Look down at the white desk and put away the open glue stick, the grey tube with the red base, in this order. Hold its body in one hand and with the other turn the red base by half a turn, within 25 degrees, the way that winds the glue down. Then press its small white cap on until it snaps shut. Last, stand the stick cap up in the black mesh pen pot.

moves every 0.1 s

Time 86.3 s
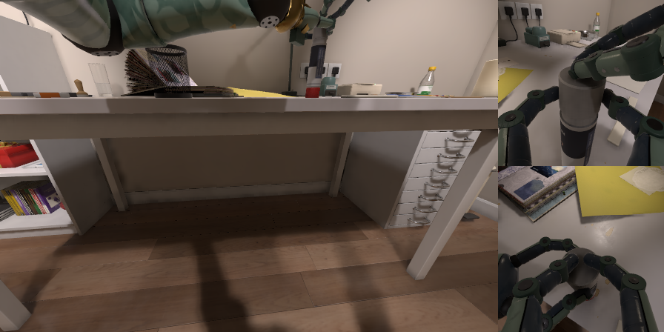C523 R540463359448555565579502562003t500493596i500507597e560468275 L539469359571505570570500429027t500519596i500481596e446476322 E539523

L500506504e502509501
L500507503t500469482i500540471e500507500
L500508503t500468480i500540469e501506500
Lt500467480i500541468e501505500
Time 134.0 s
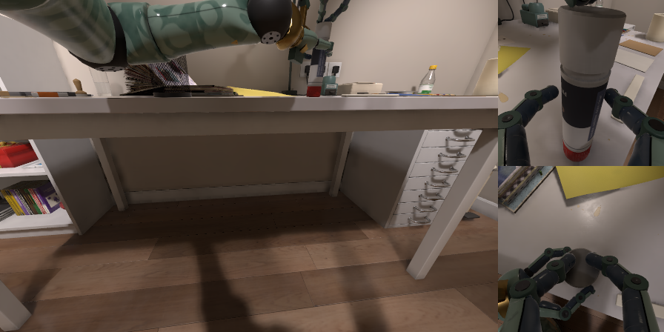C524 R540463358465571562588503547007t500491597i500509597e555457273 L539479358570515570570500429034t500523597i500478597e446480322 E539523

R499512499
R500502497
R501492495
R500501499
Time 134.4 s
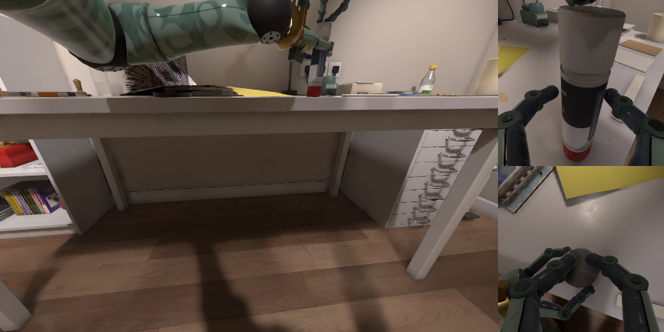C524 R540463358465571562588503547007t500491597i500509597e555457273 L539479358570515570570500429034t500523597i500478597e446480321 E539523

R499512499
R500503497
R501492495
R500501499
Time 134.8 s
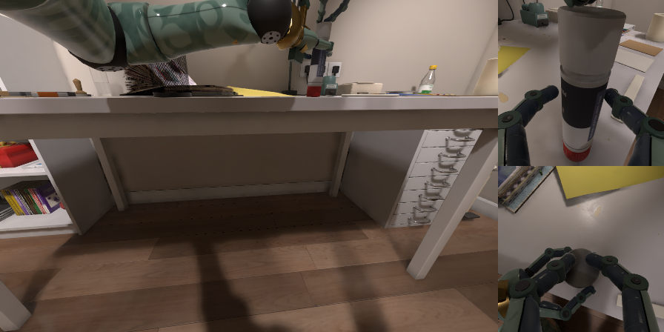C524 R540463358465571562588503547007t500491597i500509597e555457273 L539479358570515570570500429034t500523597i500478597e446480322 E539523

R500512499
R501503497
R501492495
R499501499
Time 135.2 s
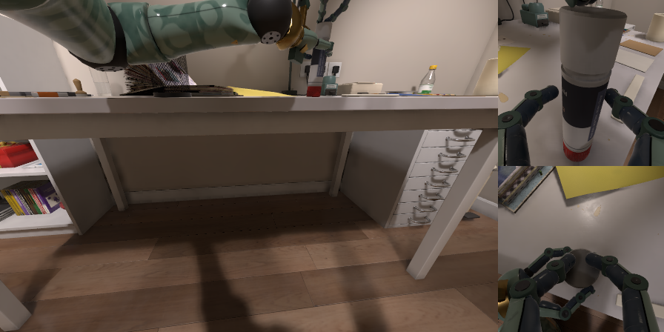C524 R540463358465570562588502547007t500491597i500508597e555457273 L539479358570515570570500429034t500523597i500478597e446480322 E539523

R499512499
R501502497
R502492495
R500501498
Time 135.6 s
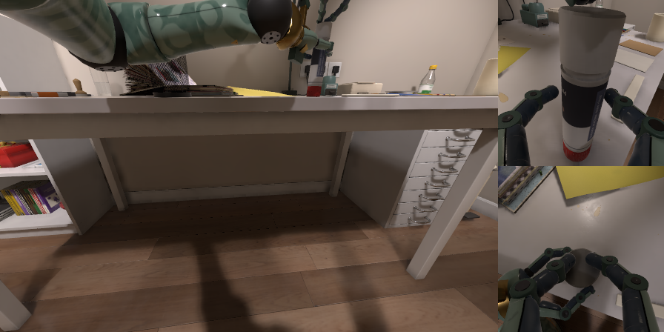C524 R540463358465571562588503547007t500491597i500509597e555457273 L539479358570515570570500429034t500523597i500478597e446480321 E539523

R499512499
R500502497
R501492496
R500501499
